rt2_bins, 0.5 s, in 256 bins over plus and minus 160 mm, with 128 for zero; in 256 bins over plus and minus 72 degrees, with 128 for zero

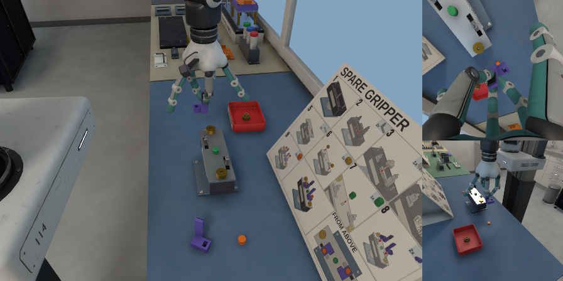R 383 376 161, 0 1 -100, -18 98 1, 5, tips 0 -10 146, 90 -29 145, 7 9 146, -6 9 146, -97 -31 142. Camera 364 -261 548, 4 77 -64, 100 -6 0

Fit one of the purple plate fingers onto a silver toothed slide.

0 140 61 147 128 128 122 255 128 128 128 128 128 128 128 128 128 128 127 128 128 128 128
